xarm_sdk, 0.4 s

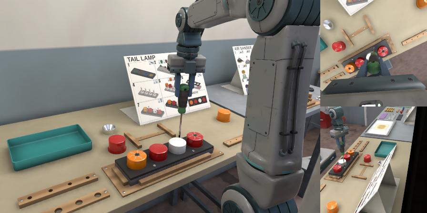R 446 -119 1080, 1 -1 -100, -40 -92 1, 31. Base. Camera -117 388 1351, 74 -55 -40, -57 -82 6
arm.set_servo_cartesian([445.9, -119.3, 1080.4, 179.5, -0.6, -23.4])
arm.set_gripper_position(240)
base.move(0.0, 0.0, 0.0)

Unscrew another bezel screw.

arm.set_servo_cartesian([448.2, -118.6, 1080.3, 180.2, -0.5, -77.9])
arm.set_gripper_position(3)
